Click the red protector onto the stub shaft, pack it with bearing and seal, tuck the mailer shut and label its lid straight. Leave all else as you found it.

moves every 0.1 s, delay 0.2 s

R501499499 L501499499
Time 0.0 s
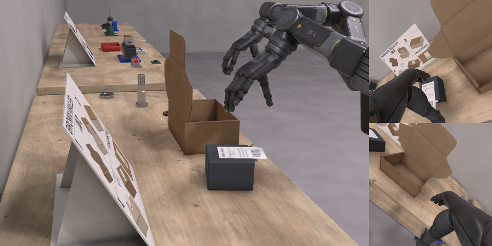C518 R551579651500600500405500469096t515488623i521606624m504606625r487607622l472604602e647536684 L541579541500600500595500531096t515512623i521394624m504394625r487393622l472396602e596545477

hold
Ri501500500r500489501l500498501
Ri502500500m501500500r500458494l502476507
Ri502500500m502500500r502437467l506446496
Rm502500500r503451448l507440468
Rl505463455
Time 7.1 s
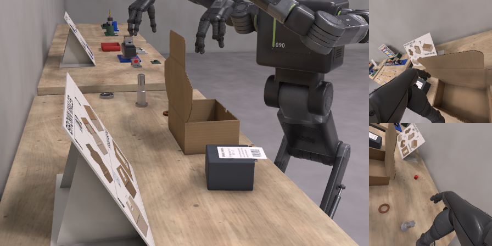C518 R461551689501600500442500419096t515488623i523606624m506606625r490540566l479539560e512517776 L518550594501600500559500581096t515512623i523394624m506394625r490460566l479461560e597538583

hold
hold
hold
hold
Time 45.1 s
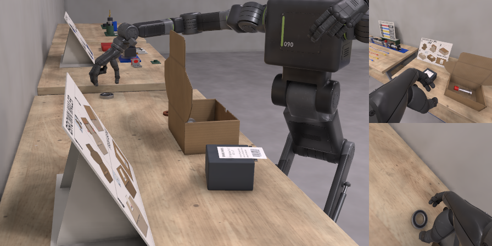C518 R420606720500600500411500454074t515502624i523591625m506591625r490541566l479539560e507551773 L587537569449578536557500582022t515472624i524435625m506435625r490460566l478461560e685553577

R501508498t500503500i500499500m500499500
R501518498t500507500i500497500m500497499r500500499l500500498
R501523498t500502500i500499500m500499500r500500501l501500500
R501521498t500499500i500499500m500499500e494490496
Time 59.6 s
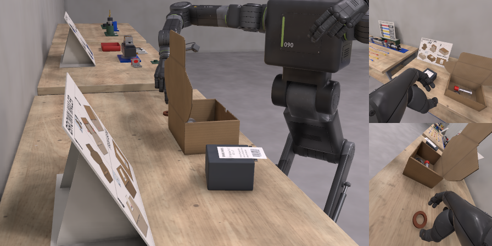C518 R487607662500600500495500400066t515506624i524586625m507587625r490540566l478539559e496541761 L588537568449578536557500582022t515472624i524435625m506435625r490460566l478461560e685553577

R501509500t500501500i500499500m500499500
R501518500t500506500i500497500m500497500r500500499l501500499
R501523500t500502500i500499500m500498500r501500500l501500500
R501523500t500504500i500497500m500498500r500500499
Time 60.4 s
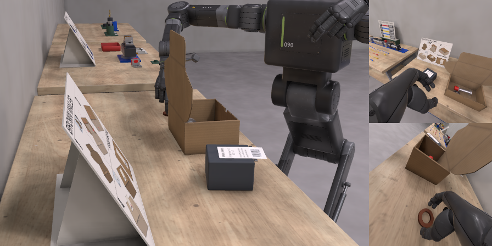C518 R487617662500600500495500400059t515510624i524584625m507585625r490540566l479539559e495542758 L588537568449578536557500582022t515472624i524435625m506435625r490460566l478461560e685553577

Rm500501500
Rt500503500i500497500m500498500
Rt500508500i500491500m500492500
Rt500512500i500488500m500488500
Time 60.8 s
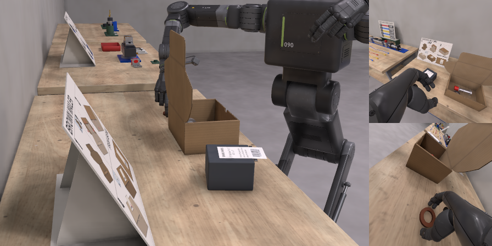C518 R487619662500600500495500400060t515509624i524585625m506584625r490540566l479539559e494542757 L588537568449578536557500582022t515472624i524435625m506435625r490460566l478461560e685553577

Rt500512500i500488500m500488500
Rt500506500i500495500m500499500
Rt500502500i499500500m500499500r500500499
Rt500507499i499499499m500498499r500500497l500500498
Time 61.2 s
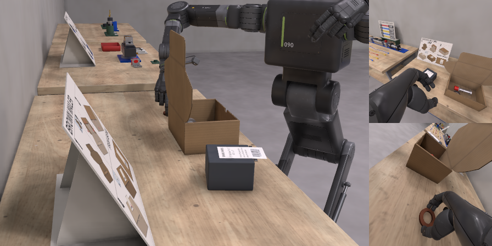C518 R487619662500600500495500400046t515514625i524574626m507576625r490540566l479539559e494542757 L588537568449578536557500582022t515472624i524435625m506435625r490460566l478461560e685553577

Rt500509499i499497499m500496499
Rt501510499i500495500m500494499r500500497l500500497
Ri500495500r500500497
Rr500500497l501501498
Rt500510499r500500497l501501498
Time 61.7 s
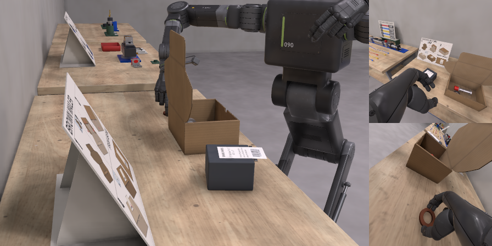C518 R487619662500600500495500400045t515515625i524575626m507575625r490540563l479539557e494542757 L588537568449578536557500582022t515472624i524435625m506435625r490460566l478461560e685553577

hold
Rr500500497l500500498
R501495500
R502486499r500501498l500500498
R508475496500498500500
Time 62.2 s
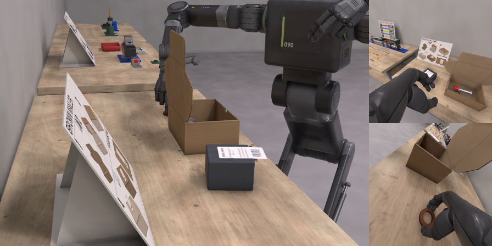C518 R487619662500600500495500400045t515515625i524574626m507575625r491540559l479540554e494542757 L588537568449578536557500582022t515472624i524435625m506435625r490460566l478461560e685553577

R520469493500496500500
R530465488500495500500r499501499l500501499
R535462483500495500500
R532460477500496500500
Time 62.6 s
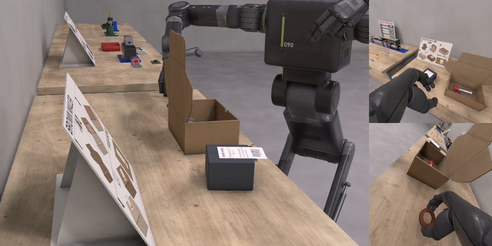C518 R492609660500600500499500400045t515515625i524574626m507575625r491541558l479540552e495541759 L587537568449578536557500582022t515472624i524435625m506435625r490460566l478461560e685553577

R527459470r500501499l500501499
R521459464
R517460461e485482457 Le500499500
R515463458e487478453
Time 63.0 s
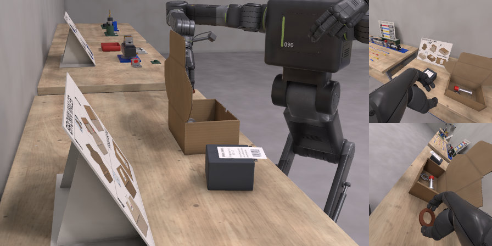C518 R504593649500600500503500400045t515515625i524574626m507575625r490542556l478542551e492539752 L588537568449578536557500582022t515472624i524435625m506435625r490460566l478461560e685553577

R516469455
R519482452
R520500450
R519515452
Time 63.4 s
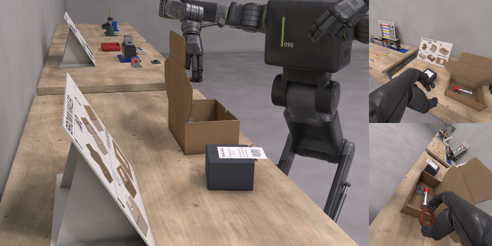C518 R510580632500600500503500400045t515515625i524574626m507575625r490542556l478542551e486531734 L588537568449578536557500582022t515472624i524435625m506435625r490460566l478461560e685553577

R518523457500499500500
R515523465
R511518475499499500500
R506511486e502502485
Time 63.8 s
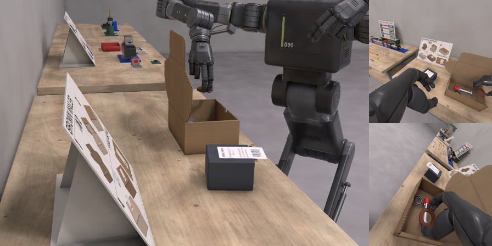C518 R517586613500600501504501400045t515515625i524574626m507575625r490542556l478542551e484529711 L588538568449578536557500582022t515472624i524435625m506435625r490460566l478461560e685553577

hold
hold
hold
hold
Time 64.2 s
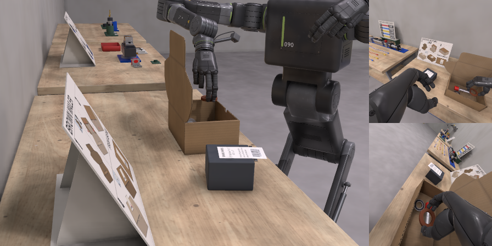C518 R519590607500600500504500400045t515515625i524574626m507575625r490542556l478542551e485530703 L588537568449578536557500582022t515472624i524435625m506435625r490460566l478461560e685553577

hold
hold
hold
R500499502
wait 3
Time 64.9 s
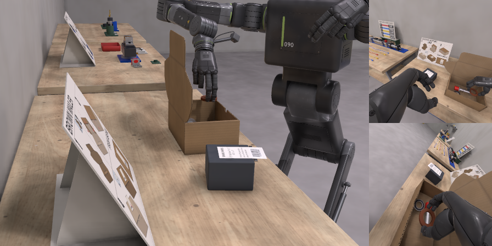C518 R519590607500600500504500400045t515515625i524574626m507575625r490542556l478542551e485530703 L588537568449578536557500582022t515472624i524435625m506435625r490460566l478461560e685553577

R500509501
R500521501t502510499r500501500
R501534501
R501541501
R500541502e501518493
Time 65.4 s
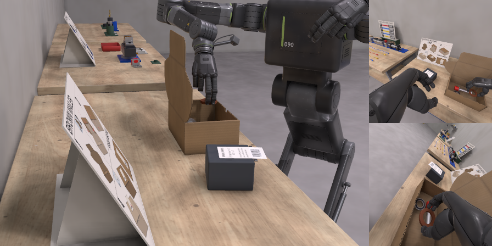C518 R519594607500600500504500400045t515515625i524574626m507575625r490542556l478542551e485532702 L588537568449578536557500582022t515472624i524435625m506435625r490460566l478461560e685553577

R500537502
R500526501
R501519501t499510499
R500513501
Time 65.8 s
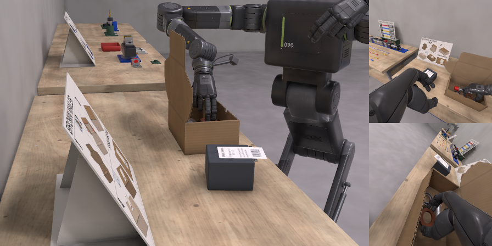C518 R519610607500600500504500400045t516515625i524574626m507575625r490543556l478542551e485540700 L588538568449578536557500582022t515472624i524435625m506435625r490460566l478461560e685553577

R500511501t499508499i500497499m500497499
R500507501t501502500i500499500m500499500
Rt501499500i500501500m500501500
Rt501499500i500501500m500501500
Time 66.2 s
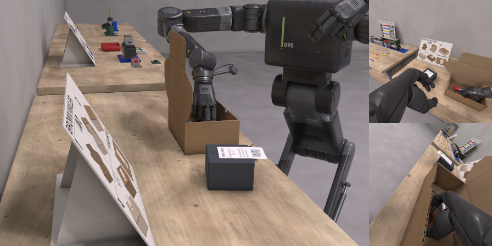C518 R519617607500600500504500400045t515515625i524574626m507575625r490543556l478542551e485544699 L588537568449578536557500582022t515472624i524435625m506435625r490460566l478461560e685553577

Rt500498500i500502500m500502500
Rt500498500i500503500m500502500
Rt500495500i500507500m500506500r500499501l500499501
Ri500508500m500507500r500500503
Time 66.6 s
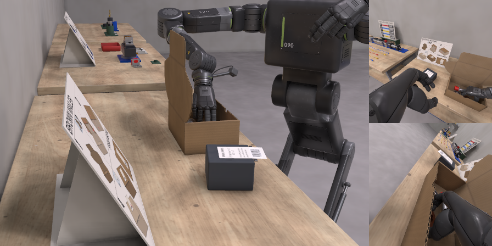C518 R519618608500600500504500400049t516512625i524576626m507577626r490543556l478542551e485544699 L588537568449578536557500582022t515472624i524435625m506435625r490460566l478461560e685553577

Rt499498500r500499504l501498505
Rr500497504l500499503
Rr500498505l501499506
Rr500500504
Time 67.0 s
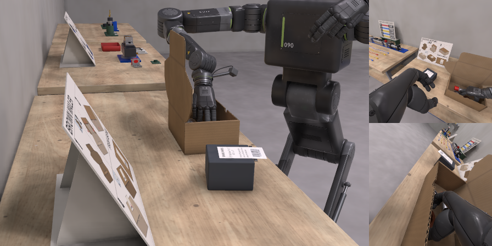C518 R519618608500600500504500400061t516509625i524584626m507584626r490542560l479540554e485544699 L588538568449578536557500582022t515472624i524435625m506435625r490460566l478461560e685553577

Rr500501503l501499504
Rr500500502l500500502
Rl500500501
Rr500499501
R500493501 L498500497501500501500
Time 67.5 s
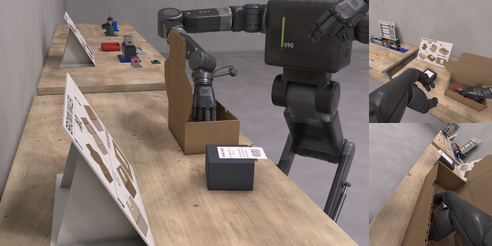C518 R519618608500600500504500400061t515509625i524585626m507584626r490541565l479539560e485544699 L588537568449578536557500582022t515472624i524435625m506435625r490460566l478461560e685553577

R500483501 L495502490502500504500
R500470501 L490504481505500507500
R501461501e499478504 L485506472506500510500
R501454500 L480508464508499512500
R501453500500500499500 L478509460509499513500
